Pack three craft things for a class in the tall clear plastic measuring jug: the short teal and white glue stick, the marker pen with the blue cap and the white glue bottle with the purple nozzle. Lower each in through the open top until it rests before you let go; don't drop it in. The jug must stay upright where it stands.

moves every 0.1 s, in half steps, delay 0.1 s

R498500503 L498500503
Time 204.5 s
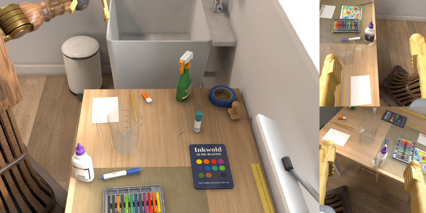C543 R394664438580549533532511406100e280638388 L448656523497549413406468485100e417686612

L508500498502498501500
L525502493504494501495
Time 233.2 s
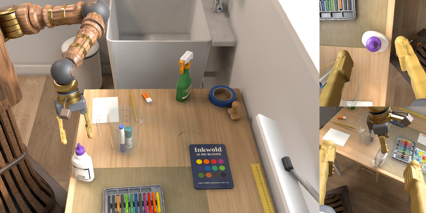C543 R394665438580549533532511406100e280637388 L444715441511594468406500467064e448656536

hold
L499512502
L500524500
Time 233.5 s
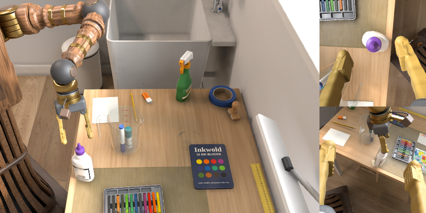C543 R394665438580549533532511406100e280637388 L444715441511594468406500467064e448656536

L501542498
L499548497
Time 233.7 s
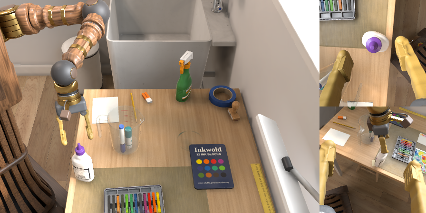C543 R394665438580549533532511406100e280637388 L445716441511594468406500467064e448657535

L499548497
L498540499
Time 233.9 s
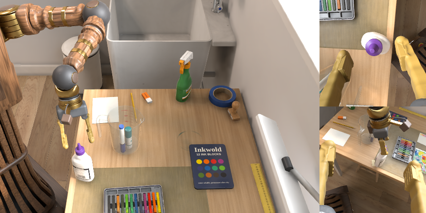C543 R394665438580549533532511406100e280637388 L445721441511594468406500467064e449659535

L498532499
L497526501
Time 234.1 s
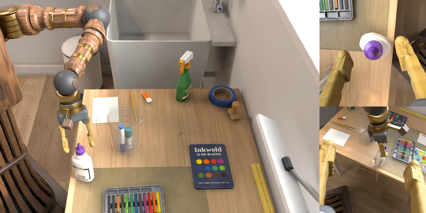C543 R394665438580549533532511406100e280638388 L445724440511594468406500467064e449660534

L497516501
hold
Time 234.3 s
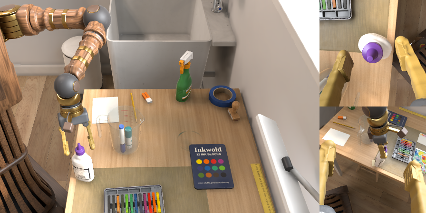C543 R394665438580549533532511406100e280637388 L445727440511594468406500467064e449661533

hold
L498500503
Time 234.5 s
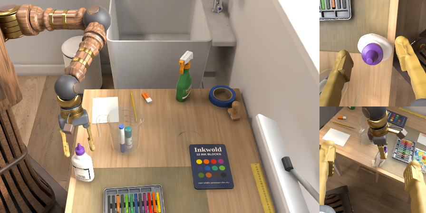C543 R394665438580549533532511406100e280637388 L445728440511594468406500467064e449662533

hold
L498500503500500500461
hold
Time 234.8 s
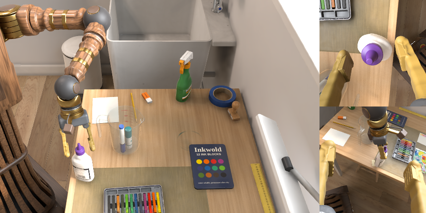C543 R394665438580549533532511406100e280637388 L445728440511594468406500467064e449662533

hold
hold
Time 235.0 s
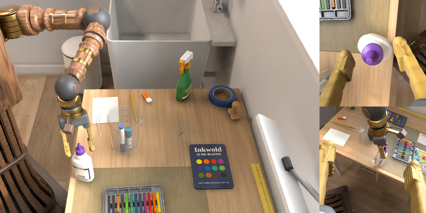C543 R394665438580549533532511406100e280638388 L445729440511594468406500467051e449662533

hold
hold
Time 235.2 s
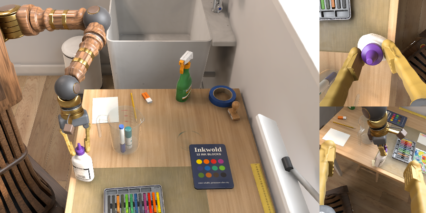C543 R394665438580549533532511406100e280638388 L445729440511594468406500467028e449662533

L498494503
L498480503500500500495
L499462504498498499500
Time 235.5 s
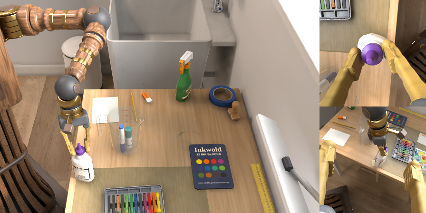C543 R394665438580549533532511406100e280638388 L445729440511594468406500467028e449662533

L503434509498490499500
L509410518498482499500
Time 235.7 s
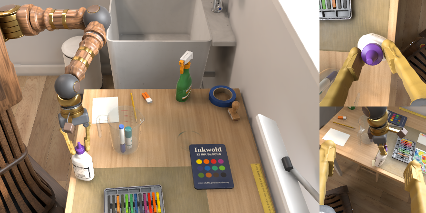C543 R394665438580549533532511406100e280638388 L445726440511594468406500467028e449661534

L517392529500472500500e492466504
L521382536500464500500
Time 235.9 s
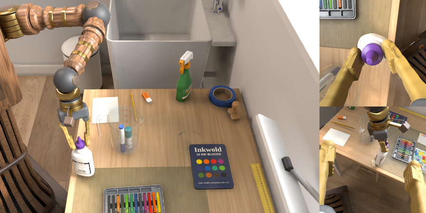C543 R394665438580549533532511406100e280638388 L446722441512594468407500464028e449657535

L525378541500460500500
L527376543500458500500
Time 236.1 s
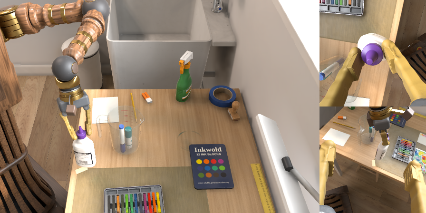C543 R394665438580549533532511406100e280638388 L448710444516594470411500454028e448654538

L527378545500458500500
L529384549500456500500
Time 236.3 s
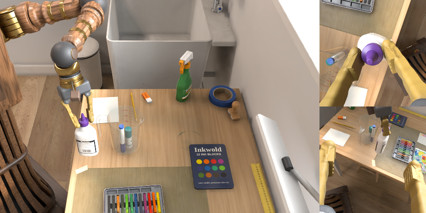C543 R394665438580549533532511406100e280638388 L451700447519594472418500443028e447649541

L540404562500456500500
L551430577500456500500
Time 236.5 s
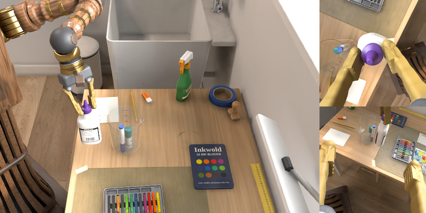C543 R394665438580549533532511406100e280638388 L453692450522594474424500436028e445644543

L562464594500458500500
L568492603500458500500e509522547
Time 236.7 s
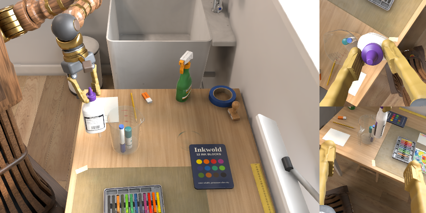C543 R394665438580549533532511406100e280638388 L456684455525594477433500426028e444641547

L568512603500460500500
L565522596500462500500
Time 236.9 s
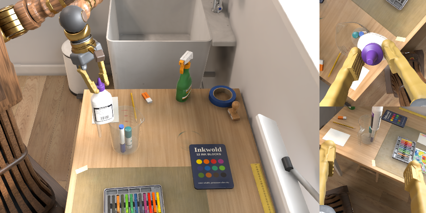C543 R394665438580549534532511406100e280638388 L464681465528594481445500416028e444642553

L550522578500470500500
L535516558501478498500
